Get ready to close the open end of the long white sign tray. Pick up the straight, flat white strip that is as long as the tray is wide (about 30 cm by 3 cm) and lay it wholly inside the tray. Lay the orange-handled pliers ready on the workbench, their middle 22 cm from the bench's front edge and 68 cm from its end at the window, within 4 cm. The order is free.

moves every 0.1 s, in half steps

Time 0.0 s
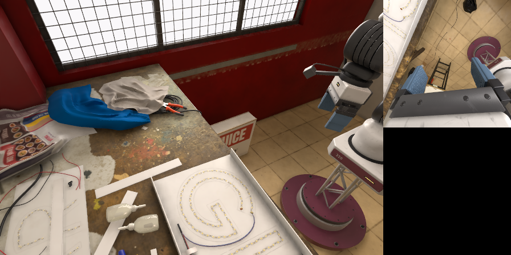C543 R594595366485599492528512595094e728483435

hold
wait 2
R498500499500504500500
R494500498498506499500
R492500498498506499500
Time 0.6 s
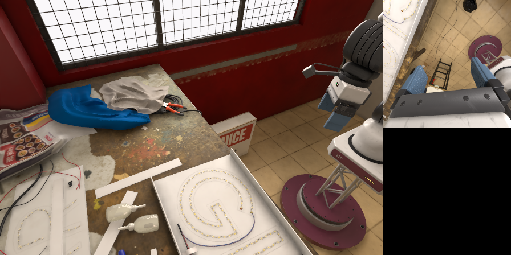C543 R593595366485599492531512594094e728483435

R492500498498508499500
R490500497498512499500
R487500496498514499500
R485500496498514499500
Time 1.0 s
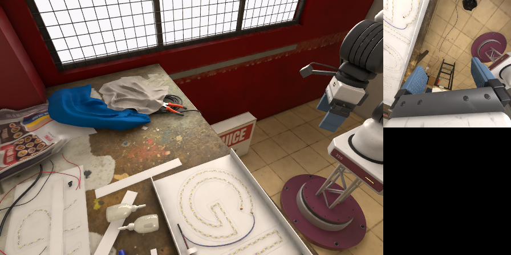C543 R590595365485598492540514591094e726483434

R485500494496516499500
R483500493496518501500
R481498495496520501500
R479498494496524499500
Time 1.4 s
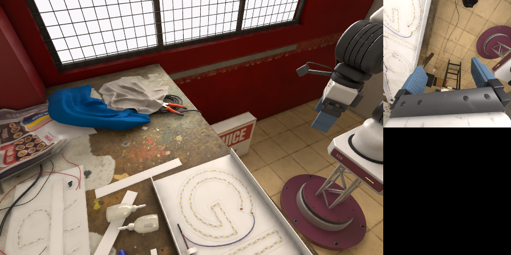C543 R587595364484598491550516585094e723483433

R477500493494526498500
R475502493494526498500
R473502492494528498500
R471500492494528500500
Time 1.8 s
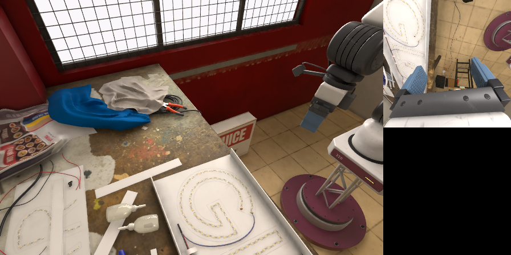C543 R581595362483598490568519571094e719484431

R471500492492530500500
R469502491492534498500
R467502491492534498500
R465502490492536498500
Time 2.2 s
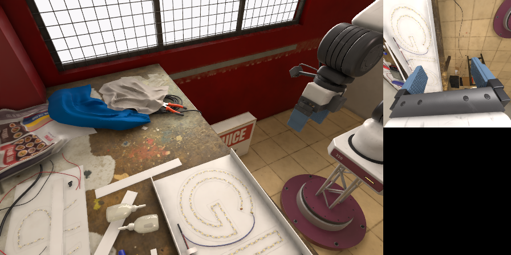C543 R575595360482598489582521553094e713484428

R463502492490538497500
R463504492490538497500
R461502491490540497500e466498486
R459504490490542497500
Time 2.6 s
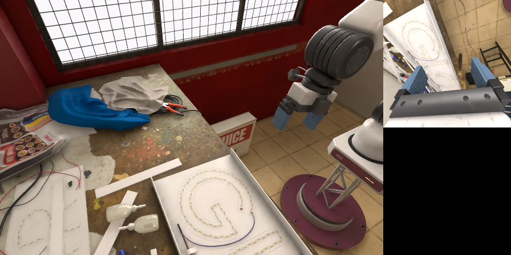C543 R566596358480597488595522522094e707485425

R459506490490542497500
R459506490488544497500
R457506490488544497500
R455506489488546497500
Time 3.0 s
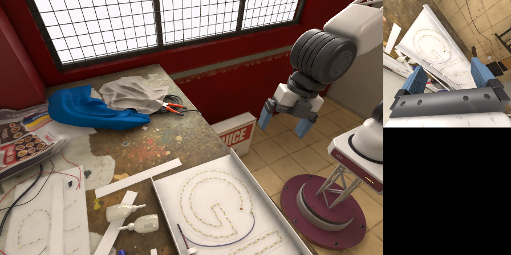C543 R557597356479597487597520488094e699486422

R455506491488546497500
R453508491487546496500
R452508493487548496500
R450510492487550496500
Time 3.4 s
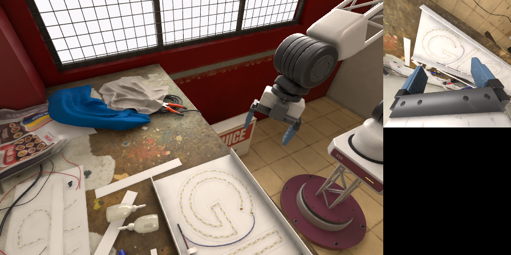C543 R546599354477596485587514452094e691488419

R450510492485550496500
R450510492485550496500
R450510492485550496500
R450512492485550496500e458506486
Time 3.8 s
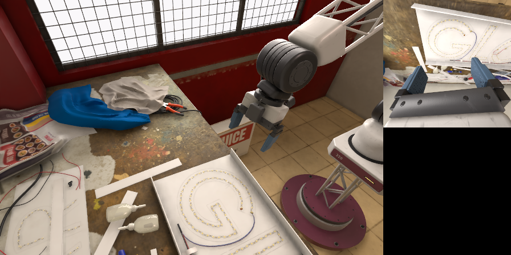C543 R535601352474595484563504422094e682491416

R450514492485552494500
R450514494483552493500
R447512495483552495500
R449514496483552495500
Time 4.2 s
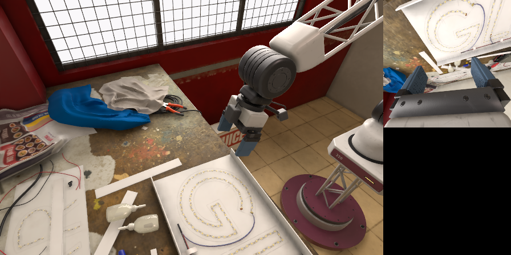C543 R526603351472595483533492406094e673493413

R449516496483552495500
R449516496481552493500
R447518495481552493500
R449516496483552495500
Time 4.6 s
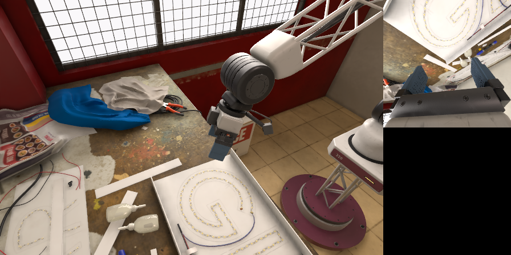C543 R515607350470594481494478403094e663497411

R449518496483550495500
R451518498481550493500
R451520498479550492500
R452518499481550495500
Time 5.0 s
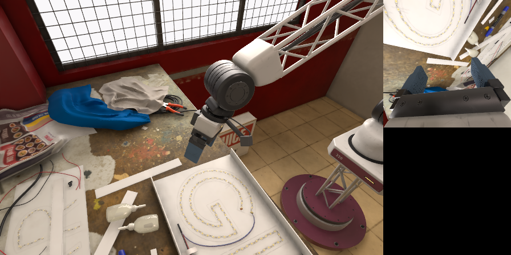C543 R502611350468592480453466419094e655502409

R452520499481550493500
R452520501481550493500
R452522501481548493500
R454520499481546495500
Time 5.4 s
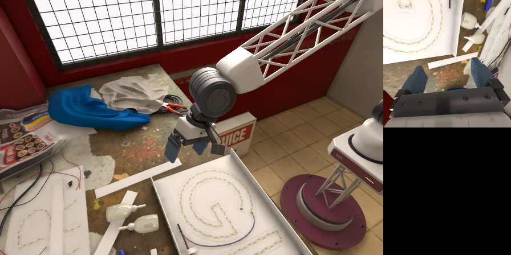C543 R493615350466592480428460443094e646507407

R456522500481546495500e462516493
R458520502481546495500
R458522502481544493500
R458520502481542493500
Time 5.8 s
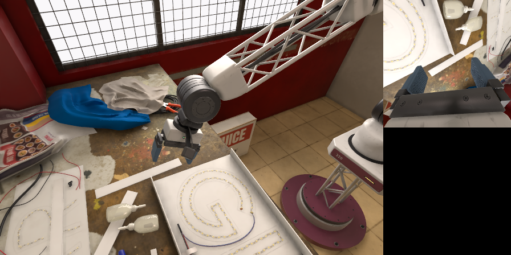C543 R483620350463590479411459481094e638511406

R460520503481542493500
R462520504481542495500
R462518504483540495500
R464522502483538493500
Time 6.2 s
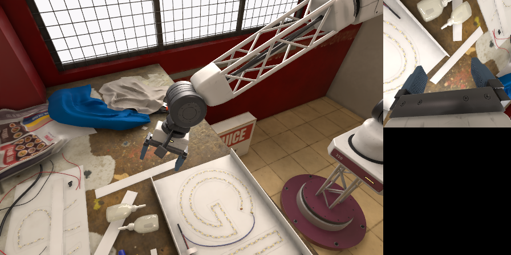C543 R474625351461589478408463514094e631516405

R466520503483538493500
R466520503483536495500
R468520503483534495500
R470518504485532496500
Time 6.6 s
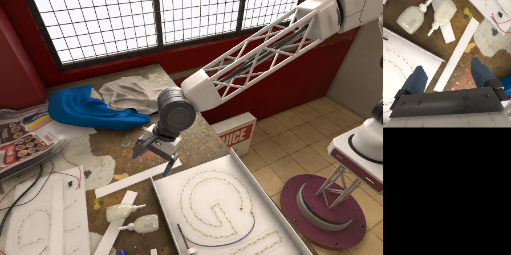C543 R467629351459588478414471543094e625521404

R469518506485532496500
R472518504485530496500
R474516505487528494500
R476516504487528494500
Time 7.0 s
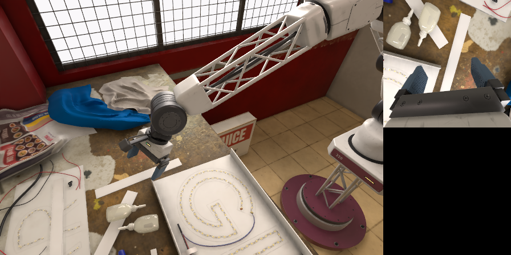C543 R461633352458588478425480563094e620525404

R478516504487526496500
R478514504488524497500
R480514505488522497500
R480514503490520497500
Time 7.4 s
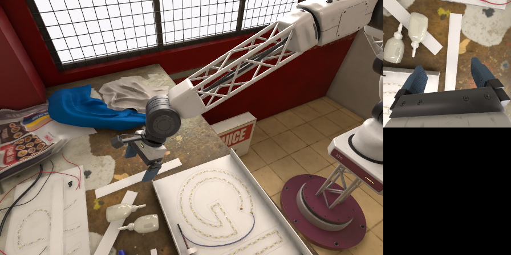C543 R457636353456587477436488576094e617529404

R483512501490518497500
R485510502490516497500
R487508502492516498500
R489508503492514498500
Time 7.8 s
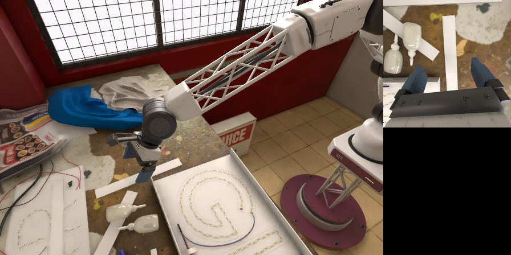C543 R453638354455586477447495585094e614531404

R489508501494512498500
R491508502495510496500
R494506500497508497500
R495504503496506499500
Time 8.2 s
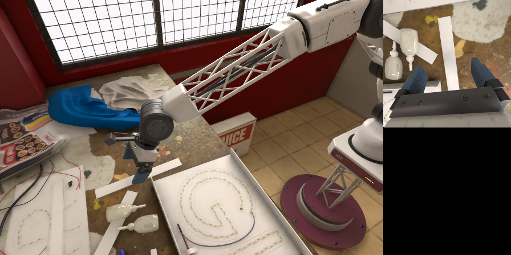C543 R452639354455586477453499588094e612533404

R496502501
R498502501498502499500
R500500500500502500500
hold
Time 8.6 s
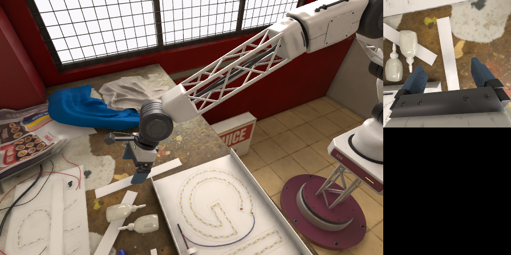C543 R451640354455586477455500589094e612534404

R500500500
hold
R500502500500500500469
R499514502
R498532501500500500460
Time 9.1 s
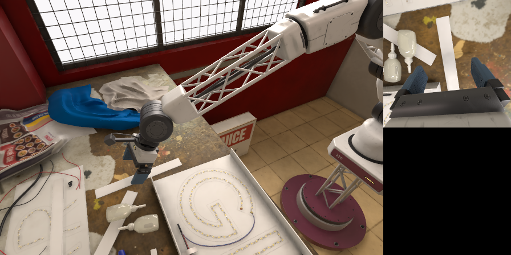C543 R451641355455586477455500589094e612534404

R498544501500500500460
R498542501500500500460
R498528501
R499512502500500500470
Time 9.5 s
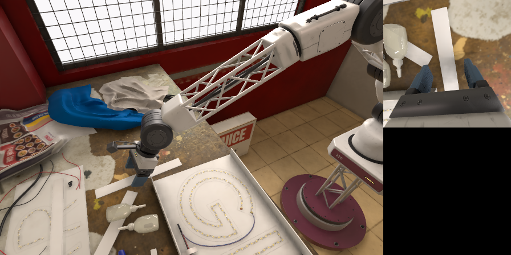C543 R451649355455586477455500589061e609537403

hold
R500500500
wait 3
R500502500
R500508500
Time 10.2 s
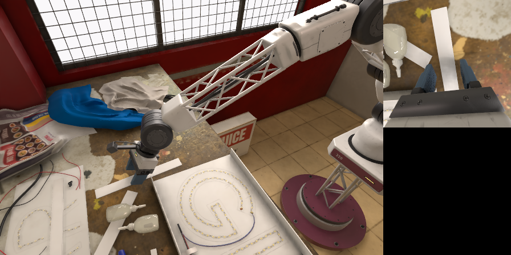C543 R451649355455586477455500589053e609537403

R500512500
R500512500
R500510500
R500510500
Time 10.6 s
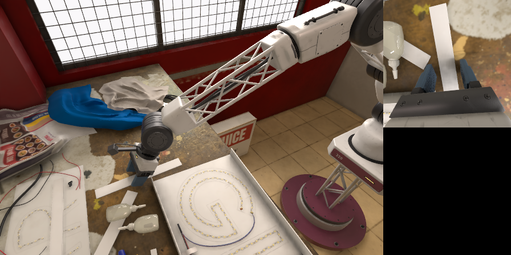C543 R451651355455586477455500589053e608538403

R500510500
R500500500
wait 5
R500500500500500500477
hold
hold
hold
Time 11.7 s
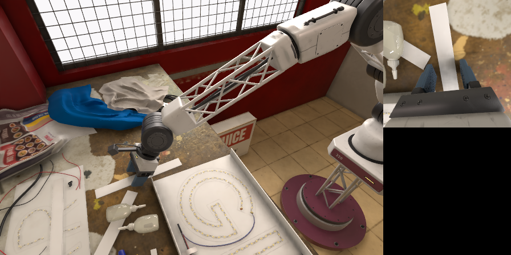C543 R451652355455586477455500589045e608538403

hold
hold
hold
hold
R500500500500500500495
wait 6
R500482500
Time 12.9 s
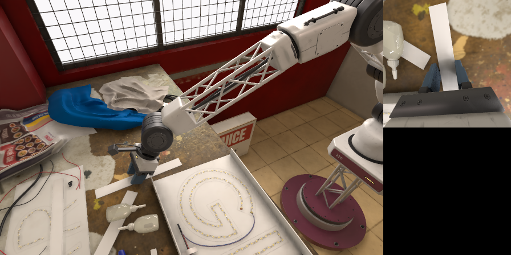C543 R451652355455586477455500589034e608538403

R502462499
R507438496
R519430491500496500500
R541436480500482500500
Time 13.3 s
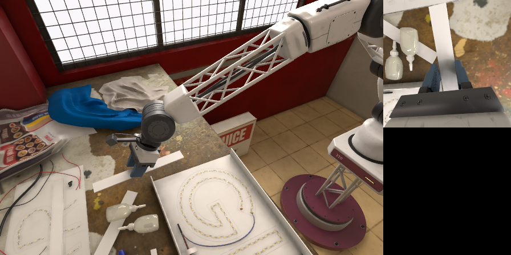C543 R453640354455586477454500589034e613533404

R563454468500470500500
R578474460500464500500
R585484458500462500500
R589494457498462499500
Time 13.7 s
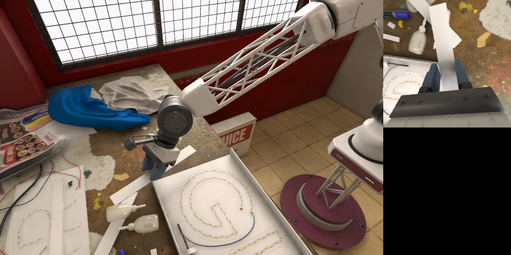C543 R471633345463586465431499572034e623524404

R590498455499462498500
R592502455501462498500
R592506455500464500500
R589502457500464500500
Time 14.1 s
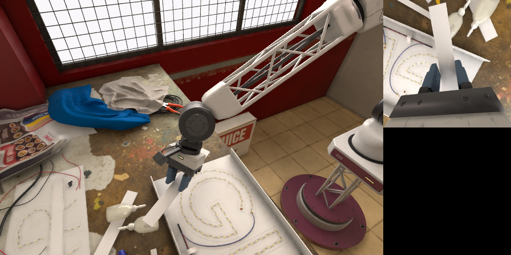C543 R490633335473586456414499551034e633517403

R589504457501462498500
R591504457501462498500
R591504457498464499500
R587514458500464500500
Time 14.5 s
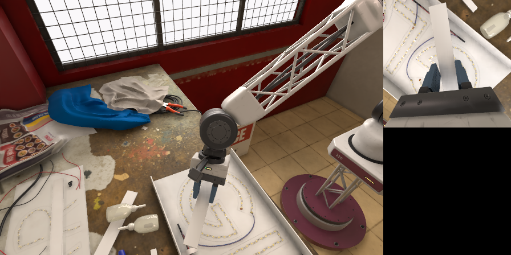C543 R510634326486586451403499526034e641512401

R581524463501464498500
R562544472501478498500
R543560479
R527560487
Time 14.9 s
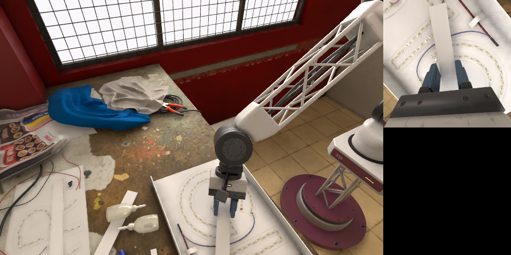C543 R521643321493586450401500513034e644512398

R512542495
R504530499
R500524500
R500512500
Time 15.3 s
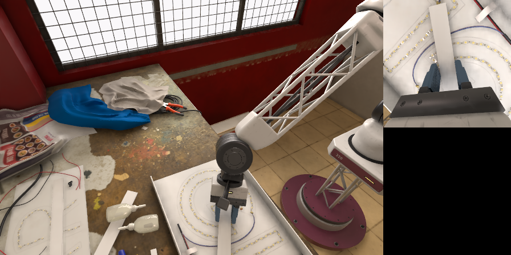C543 R523650320493586450401500513034e642515397

R500504500
hold
hold
R500502500500500500517
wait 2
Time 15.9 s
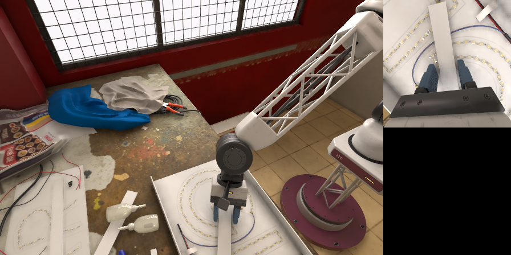C543 R523651320493586450401500513044e641515397

hold
hold
hold
R499490502
R500472506
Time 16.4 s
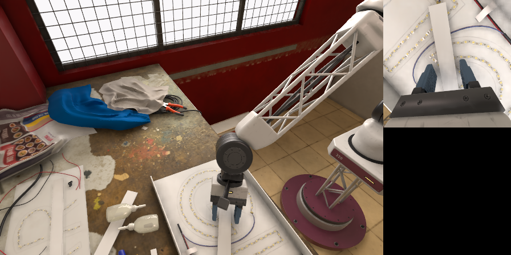C543 R523650320493586450401500513051e642515397

R501452511500500500488
R502436515
R502434515500498500476
R501442513
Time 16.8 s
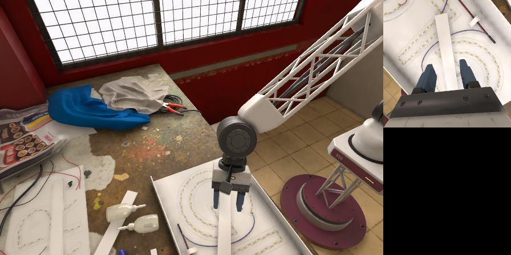C543 R523638323493586450401500513051e647510400

R502460509
hold
hold
hold
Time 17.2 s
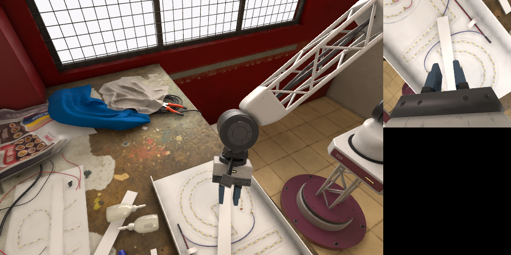C543 R523633324494586450401500512027e649508402

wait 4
R496498501498502501500
R489496503495506503500
R481494507495508503500
R474494509493510504500
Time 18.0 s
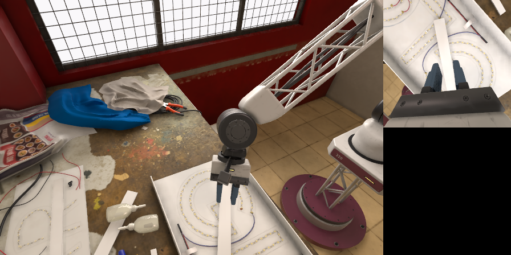C543 R521632325491585448401499516027e649508402

R467492513490514507500
R461490520487518509500
R452486528485520510500e489494516
R445486534485524510500
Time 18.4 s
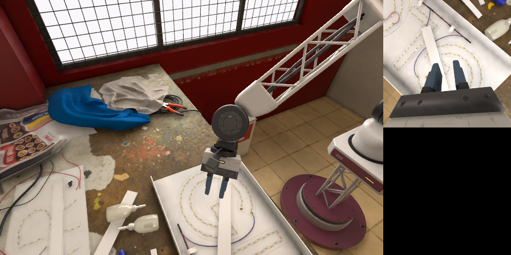C543 R513630329479579442404495528027e647508405

R440486541487528511500
R435484552486530513500
R432484562486534513500
R429484573486538513500e489496524
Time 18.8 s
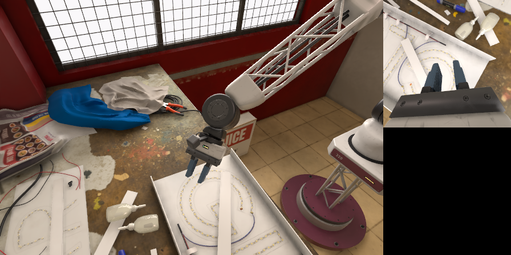C543 R501627338462571441412492546027e645508409

R428484584488540513500e487494523
R431490597491542510500e488498526
R436492607491544508500e490500526
R442494615494546507500e492498529
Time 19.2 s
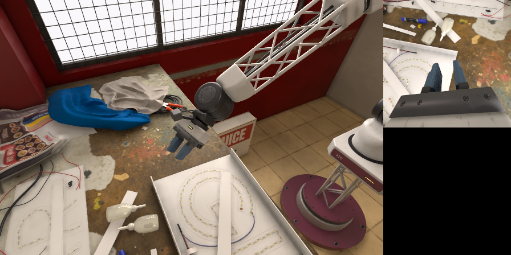C543 R484624360438562452433491574027e642508415

R449500621495548503500e492500527
R456504627496548501500e492500529
R466508627498546499500e492500527
R475514626499546496500e492500527
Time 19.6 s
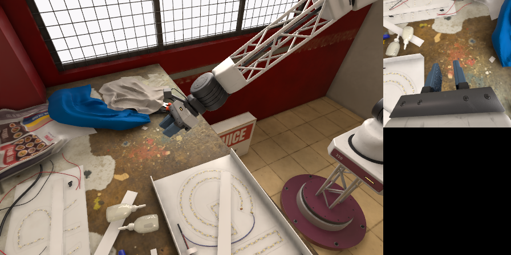C543 R475625387424560474463493593027e641507421

R486516623498544491500
R493520619498542491500
R499520612499540489500
R508522602498536487500e495502524
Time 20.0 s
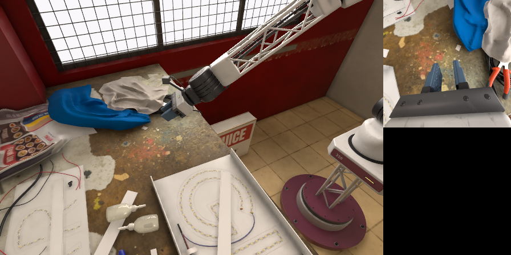C543 R473628410423564494489496599027e639507427

R513524593496534486500
R516520582496530486500
R518524569498526487500
R518520559498522487500
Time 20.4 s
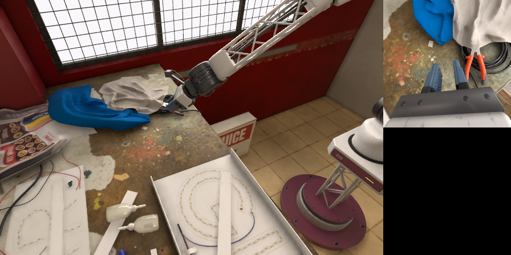C543 R476634430432572511515499599027e638508432

R517514549497518489500
R514512539496514491500
R512512530498512493500
R509508519497508495500
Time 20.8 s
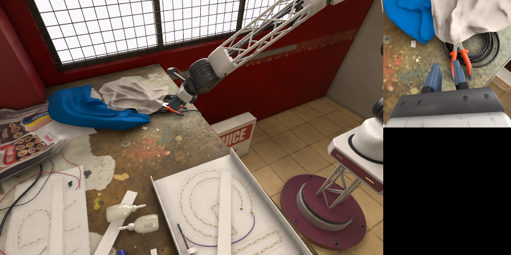C543 R480637439438577516526500597027e638507434

R504504509
R501500502501502498500
R500500500
R500500500
